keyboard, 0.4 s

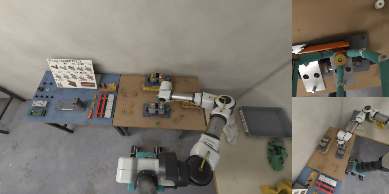R 137 1077 475, 0 100 0, 74 0 -67, 35, tips 0 -24 199, 20 12 199, -20 12 200. Base. Camera 1173, 0 89 45, 100 0 0

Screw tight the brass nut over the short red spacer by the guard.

> x6 thumb 0 3 0 index -3 -1 0 middle 4 -3 -1
